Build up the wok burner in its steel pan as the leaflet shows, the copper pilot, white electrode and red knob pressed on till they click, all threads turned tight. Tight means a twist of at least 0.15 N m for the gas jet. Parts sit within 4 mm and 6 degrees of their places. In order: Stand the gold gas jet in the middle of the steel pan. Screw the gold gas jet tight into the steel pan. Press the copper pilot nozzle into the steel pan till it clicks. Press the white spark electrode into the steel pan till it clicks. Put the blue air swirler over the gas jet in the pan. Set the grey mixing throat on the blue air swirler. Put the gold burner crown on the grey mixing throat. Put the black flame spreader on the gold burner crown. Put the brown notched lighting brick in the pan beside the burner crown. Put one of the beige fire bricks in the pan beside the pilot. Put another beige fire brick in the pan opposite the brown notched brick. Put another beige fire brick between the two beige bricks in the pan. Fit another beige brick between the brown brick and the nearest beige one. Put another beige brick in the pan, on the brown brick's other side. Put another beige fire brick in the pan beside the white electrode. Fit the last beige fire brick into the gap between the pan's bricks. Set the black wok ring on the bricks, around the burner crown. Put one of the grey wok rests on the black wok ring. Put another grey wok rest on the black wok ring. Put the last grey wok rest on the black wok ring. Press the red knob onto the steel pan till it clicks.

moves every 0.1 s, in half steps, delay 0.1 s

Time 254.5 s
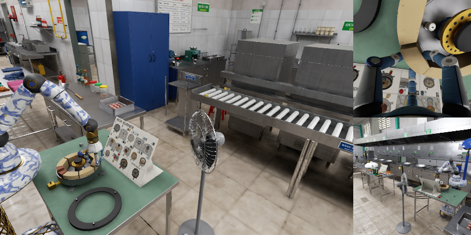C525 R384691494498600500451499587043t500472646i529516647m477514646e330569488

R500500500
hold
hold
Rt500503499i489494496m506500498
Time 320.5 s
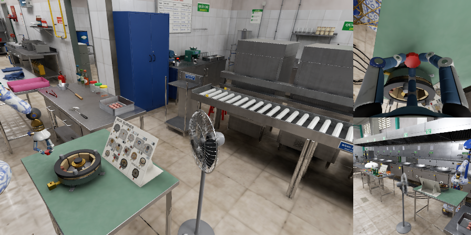C525 R299686509509599495569497572030t500477646i521512646m481511646e251563481

B483504500
hold
hold
hold
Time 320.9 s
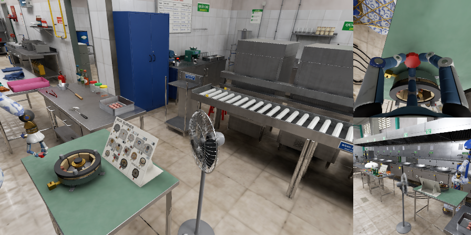C525 R295686504509599495569497572030t500477646i521512646m481511646e245563474

hold
hold
R502496500
R502480498
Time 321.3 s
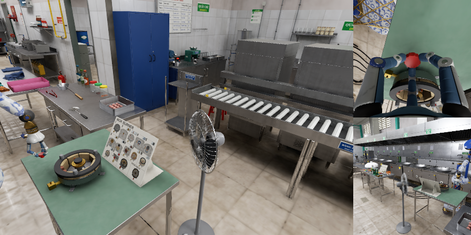C525 R295686504509599495569498572030t500477646i521512646m481511646e245563474

R505464491
R520452471
R540450450t500523489i473483483m526483483
R558466425t500525486i470481479m529481479
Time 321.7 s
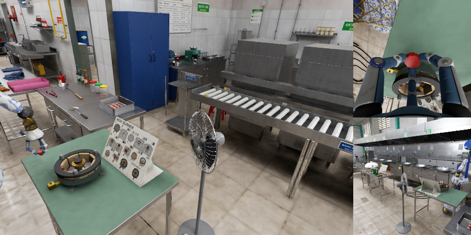C525 R298678500509599495569497572030t500477646i521512646m481511646e245560469

R573488411t500528484i467480476m532479476
R578498403t500529483i466479474m534479474
R577500401
R578502403e549498487
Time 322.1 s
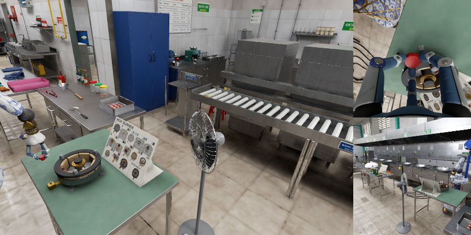C525 R313675482509600495569497573030t500477646i520512645m481511646e254555461

R572508409e550504497
R559528427
R540548450
R521550475
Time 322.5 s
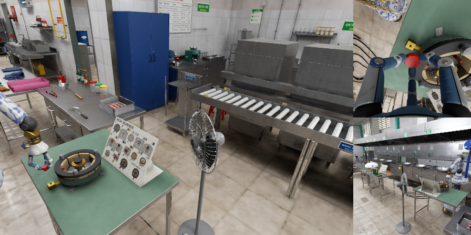C525 R326677466508600495569497572030t500478645i520512645m481511646e266555459

R509540491
R502520498
hold
R498500500t500527485i468480477m531479477
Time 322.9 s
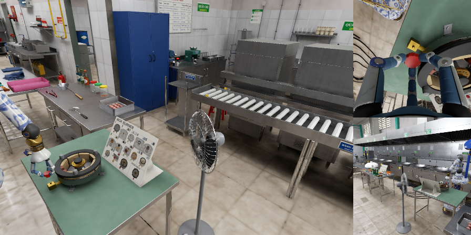C525 R329686463509599495569498572030t500478645i520512645m481511646e273559463

Rt500521490i474484484m524483485
Ri475484485
hold
hold
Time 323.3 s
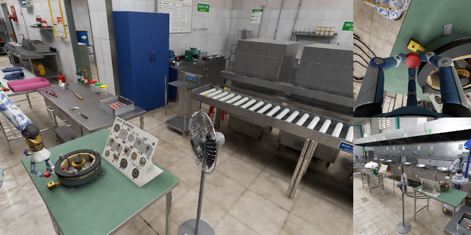C525 R329686463509599495569498572030t500477646i520512645m481511646e273559463

R500520500504500499500
R498538500506500501500
R498542500506500503500t500523488i474483483m526483483
R498536500t500526486i471481479m529481480
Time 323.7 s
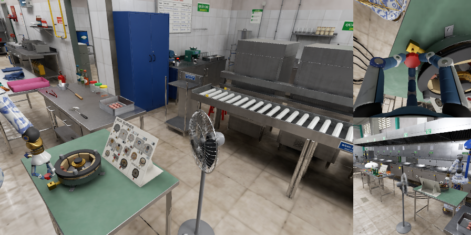C525 R328691463508600497569496572030t500477646i520512645m481511646e277560463

R502524500t500528484i468479476m532480476
R506514497t500530482i466478474m534479474
R506508497t500528484i469480477m531480477
R506506497t500522489i475483484m525484484
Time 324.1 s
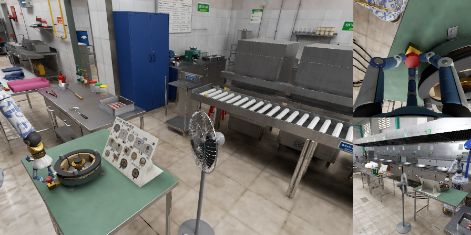C525 R329696463507600499569496572030t500477646i520512645m481511646e283563463

R502508500t500521490i476484485m524484485
R498508502
R496506503t500523488i474483483m526483483
Rt500522489i475483484m525484484
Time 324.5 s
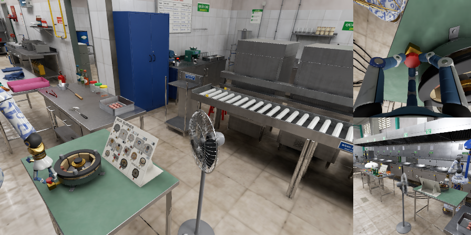C525 R329698463508600499569496572030t500477646i520512645m481511646e285564464

Ri476483485m524484485
hold
R500500500
R500506500
R500514500
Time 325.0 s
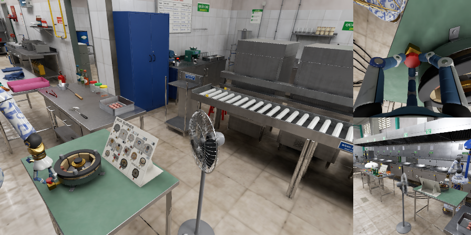C525 R329698463508600499569496572030t500477646i521512645m481511646e285564464

R500518500
R500516500
R500514500t500524487i472482482m528482482
Rt500527485i469482478m533481476
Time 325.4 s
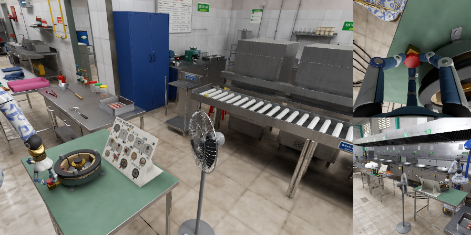C525 R329700463508600499569495572030t500477646i521512645m481511646e287565464

Rt500529484i466480475m536480473
hold
Rm535479473
R500514500
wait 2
R500510500
R500504500
R500498500
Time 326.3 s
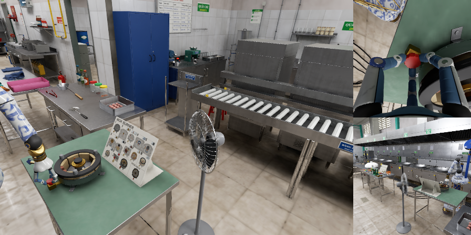C525 R329700463508600499569495572030t500478645i520513645m481512645e287565464

R500496500
R500494500
Rt500526486i468481478m533480476
Rt500527485i467480477m534480475
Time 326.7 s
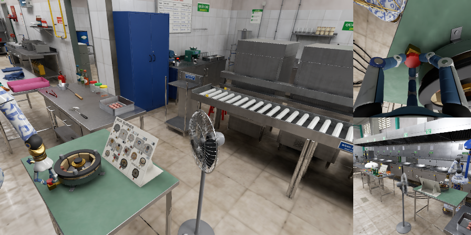C525 R329700463507600499569496572030t500478645i520513645m481511646e286565464

R498496500t500528484i466479475m535479473
Ri465479474
hold
Rt500522489i473483482m528483481
R500498500t500508497i490494496m511494496
R500500500t500499500i501500500m500500501
Rt500499500m499500500
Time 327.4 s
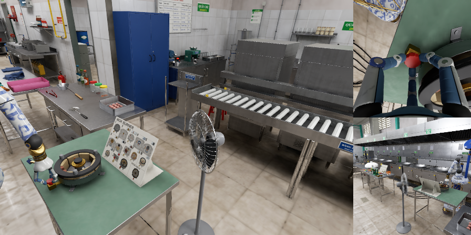C525 R329700463507600499569496572031t500477645i521513646m481512646e286565464

Rt500499499i501501499m499501499
Rt500498500i501501500m499501499
Rt500497500i503502500m497502500
Ri502501500m497501500
Rm496502500
Rt500498500i501500500
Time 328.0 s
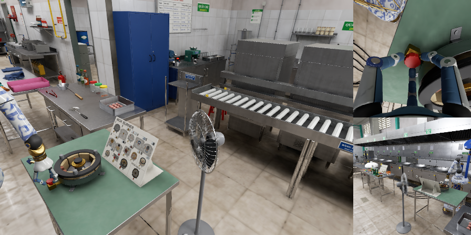C525 R329700463508600499569496572040t500472645i525515646m476514646e287565464

Rt500498501i501500501
Rt500498501i502500501
hold
Rt500499500m499500500
R500500498
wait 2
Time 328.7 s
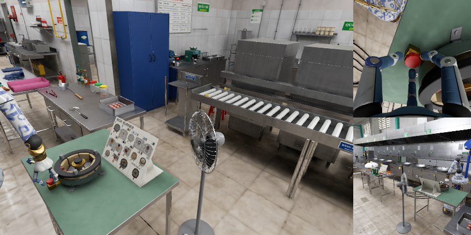C525 R329700463508600499569496572045t500470646i526515647m473515646e287565464

hold
R500486500
R500466500
R500436500
R498412500e429462481
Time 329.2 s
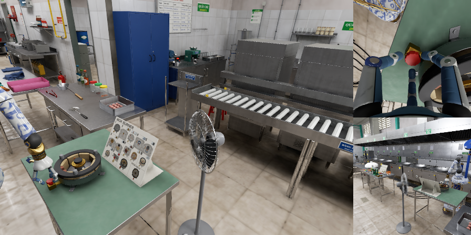C525 R329698463507600499569496572045t500469646i527515647m473515646e284563463

R498398500501500504500e425460468
R500396500501500506500t500497500i503502500m497502500
R502404500501500508500t500491500i508505500m492504500
R502416500499500510500t500486500i512507500m488507500
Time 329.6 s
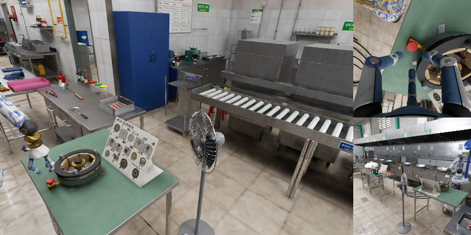C525 R329676463506600500569496572047t500469646i527516647m473516646e270554455

R502440500499500510500t500484500i514508500m486508500
R502462498t500483500i515509500m485509500
R502482500t500483500i516509499m484509500
Rt500483500i516509499m484509500
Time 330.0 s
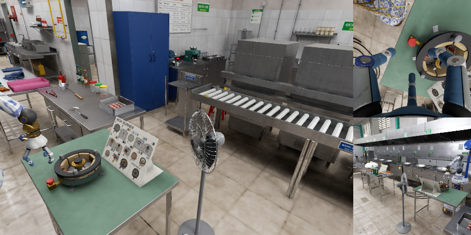C525 R329663462501600500569499572083t500450646i542525647m457524647e265551448

R500500500t500485500i516509500m484509500
Rt500483500i516509500m484509500
Rt500488501i513508500m487508500
Rt500493501
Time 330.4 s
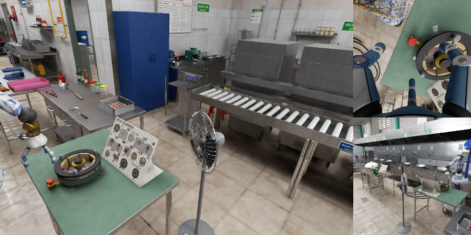C525 R329662462500600500569500572129t500428647i563537647m437536647e265551447

Rt500494500
Rt500497499
hold
hold
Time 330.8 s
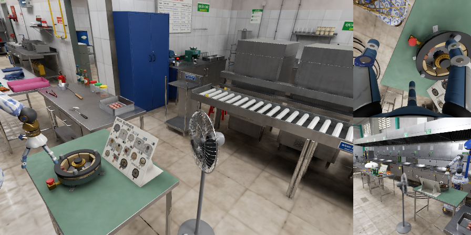C525 R329662462500600500569500572142t500418647i571541647m429541647e265551447

hold
hold
hold
hold
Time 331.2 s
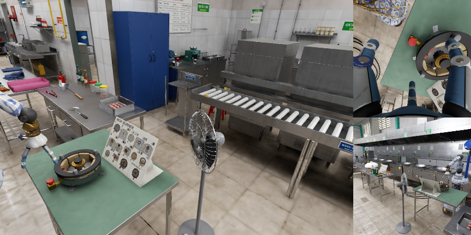C525 R329662462500600500569500572142t500418646i571541647m429541647e265551447

hold
hold
hold
hold
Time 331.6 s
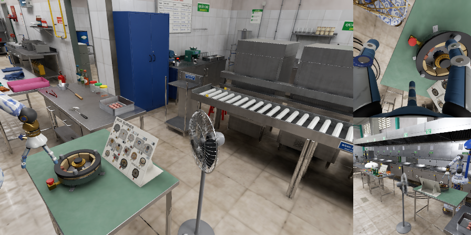C525 R329662462500600500569500572142t500418646i571541647m429541647e265551447

done
